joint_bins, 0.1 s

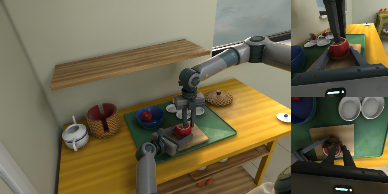R joints 92 13 -99 95 -89 81 -70, 579 23 75, 0 0 -100, -47 -88 0, 25. L joints 25 35 -34 100 103 -52 118, 584 54 38, 16 -95 -26, -99 -17 0, 77. Torso joints 685. Base. Camera 85 535 697, 73 -43 -53, -55 -83 -10

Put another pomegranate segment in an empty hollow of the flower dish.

127 133 129 135 123 123 132 39 128 128 128 128 128 128 128 141 128 128 128 128
